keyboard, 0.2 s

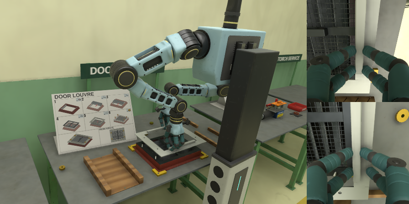R 126 595 1213, -2 100 -1, -57 -1 82, 7, tips 19 -14 130, 19 10 131, -19 22 131, -19 -14 130. L 149 594 995, 3 100 1, 57 -1 -82, 7, tips 18 14 131, 19 -9 131, -19 -10 130, -19 13 130. Base. Camera 685, 3 35 94, 100 -9 0

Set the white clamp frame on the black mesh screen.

R> a4 f7 s9 x7 L> a3 f8 s10 x7
